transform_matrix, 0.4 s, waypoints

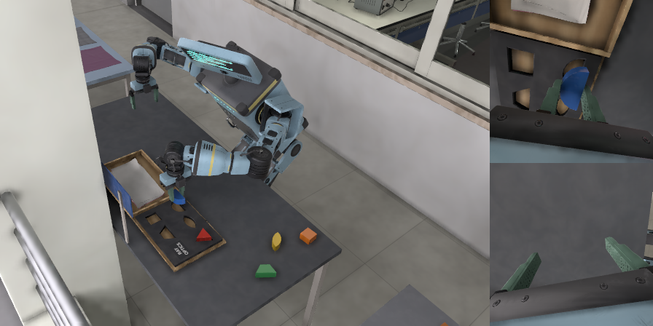R 410 -330 923, 1 1 -100, -100 0 -1, 110. L 610 265 888, 1 2 -100, -100 0 -1, 33. Base. Camera 1268 1388 2153, -51 -57 -64, -78 62 6
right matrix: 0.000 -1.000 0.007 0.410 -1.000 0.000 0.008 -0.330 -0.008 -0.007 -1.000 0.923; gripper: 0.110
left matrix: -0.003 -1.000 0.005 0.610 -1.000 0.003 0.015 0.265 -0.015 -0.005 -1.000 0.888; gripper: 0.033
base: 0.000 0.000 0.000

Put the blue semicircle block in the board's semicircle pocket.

left matrix: 0.004 -1.000 -0.022 0.610 -0.999 -0.005 0.046 0.262 -0.046 0.021 -0.999 0.855; gripper: 0.020
